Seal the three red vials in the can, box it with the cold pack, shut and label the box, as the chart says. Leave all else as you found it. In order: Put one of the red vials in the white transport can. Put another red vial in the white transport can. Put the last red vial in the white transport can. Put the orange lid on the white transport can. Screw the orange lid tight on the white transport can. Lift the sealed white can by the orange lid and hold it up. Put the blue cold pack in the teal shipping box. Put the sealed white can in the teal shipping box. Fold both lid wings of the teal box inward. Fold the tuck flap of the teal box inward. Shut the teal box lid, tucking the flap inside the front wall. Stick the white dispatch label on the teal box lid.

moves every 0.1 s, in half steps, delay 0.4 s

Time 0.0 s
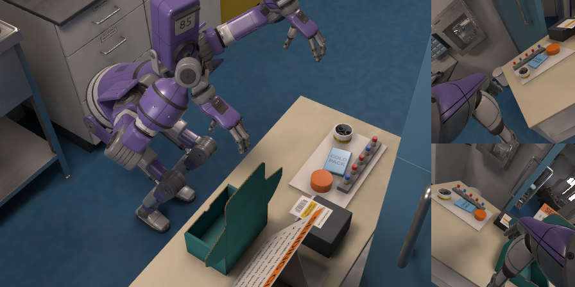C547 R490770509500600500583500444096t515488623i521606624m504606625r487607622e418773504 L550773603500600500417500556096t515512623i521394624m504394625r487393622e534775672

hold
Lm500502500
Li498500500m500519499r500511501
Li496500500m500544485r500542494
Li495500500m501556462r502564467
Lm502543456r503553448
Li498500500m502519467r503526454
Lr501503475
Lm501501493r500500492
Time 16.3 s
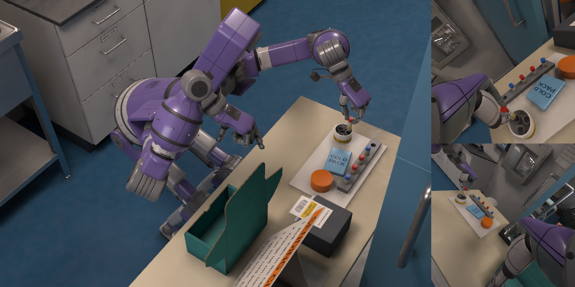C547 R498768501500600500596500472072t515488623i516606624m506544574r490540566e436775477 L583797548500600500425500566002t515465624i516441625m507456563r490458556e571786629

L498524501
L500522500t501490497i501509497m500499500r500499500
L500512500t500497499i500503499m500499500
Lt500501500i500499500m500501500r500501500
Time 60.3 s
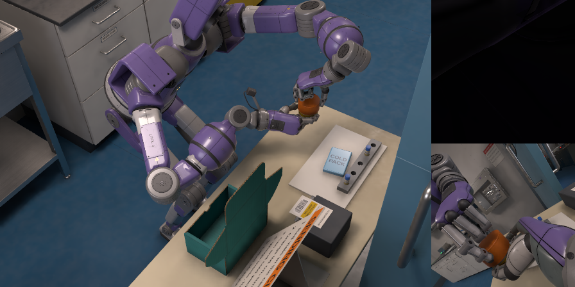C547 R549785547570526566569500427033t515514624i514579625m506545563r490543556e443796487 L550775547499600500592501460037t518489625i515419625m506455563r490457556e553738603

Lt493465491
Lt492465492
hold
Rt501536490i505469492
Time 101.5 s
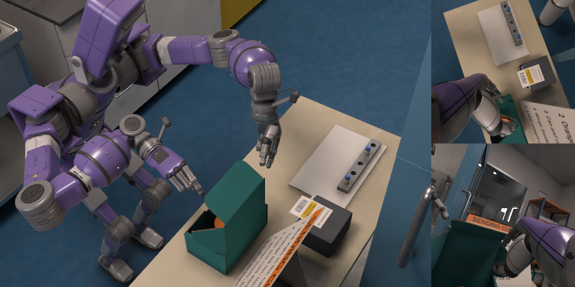C547 R468761457555577469528448419028t515517624i516577626m506543574r490541566e380752442 L514764479478561424471421446030t515484625i515422625m506456575r490460566e490739567

R514496436578544496500e510484506
R525514428579542498500
R529522426577540499500
R529524426579542498500
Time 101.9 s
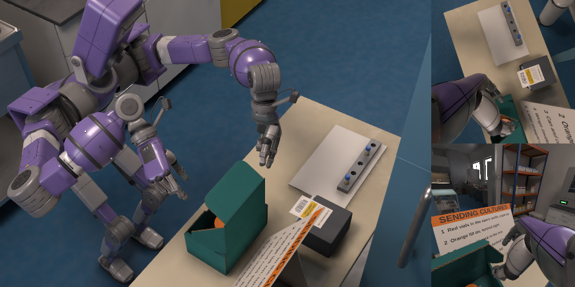C547 R463751449553585498495501400030t515515624i515578625m506543574r490541566e378740444 L514763479478561424471421446030t515484625i515422625m506456575r490460566e490738567

R529526431576542497500
R528536442564536496500
R524544462547528497500
R515540484523514498500
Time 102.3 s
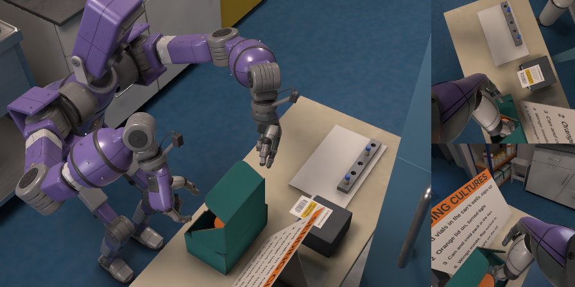C547 R470755434560573533464561429030t515515624i515578625m506543574r490541566e386742445 L514764479478561424471421446030t515484625i515422625m506456575r490460566e490738567

R509532500
R504518503500502500500
hold
R500502500
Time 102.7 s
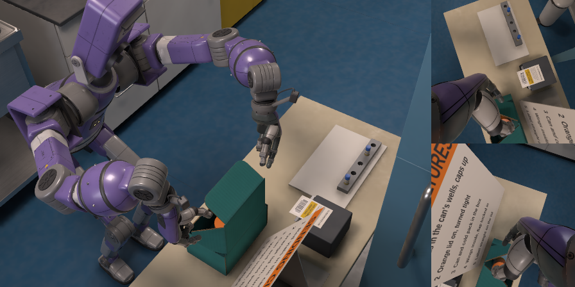C547 R475762428567561543456578456030t515515624i515578625m506543574r490541566e393746447 L514764479478561424471421445030t515484625i515422625m506456575r490460566e490738567

hold
R503500501 L498500496
R514502511 L491504482
R527506520 L484508468503498501500
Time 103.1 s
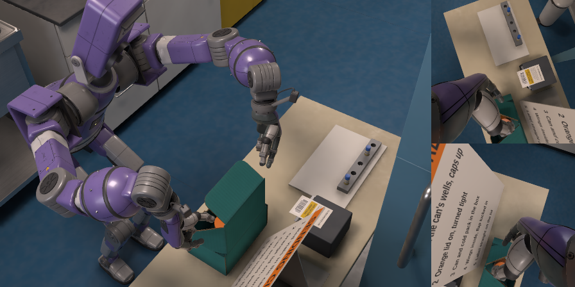C547 R475764428567561542456579457030t515515624i515578625m506543574r490541566e393748446 L514764479478561424471421446030t515484625i515422625m506456575r490460566e490738567

R527508525 L482512467
R523508525 L480510472500498500500
R518506523 L482506477
R514504520 L486504480
